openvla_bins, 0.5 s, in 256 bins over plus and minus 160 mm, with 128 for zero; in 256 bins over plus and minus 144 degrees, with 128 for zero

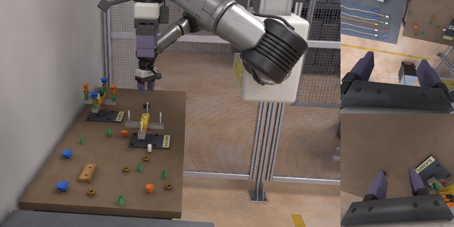R -115 -114 1741, -4 92 40, -69 26 -67, 49. L -53 -159 873, -4 92 40, 4 -40 92, 94. Base. Camera 1592, 4 -92 -40

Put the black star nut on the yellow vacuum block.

123 146 226 129 110 120 133 128 128 128 128 128 128 255 128 128 128
